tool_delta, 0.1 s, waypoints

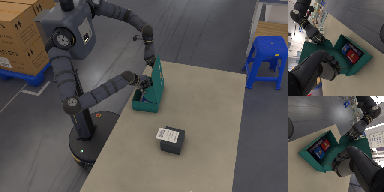R -71 1078 1118, 38 92 -6, 13 1 99, 0, tips 15 35 124, 20 47 123, 5 49 125, -12 54 121, -27 57 109. L -16 1080 1354, 37 92 -11, 33 -1 94, 0, tips 16 -37 123, 21 -50 123, 4 -52 124, -13 -55 121, -27 -61 109. Base. Camera 1264, -5 71 70, 100 7 0

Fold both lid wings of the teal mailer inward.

R503510504504496517500t502518493i500495497m500491495r500500500l500500500 L503489504496495483500t501482492i499509496m501507497r501502500 B501500500
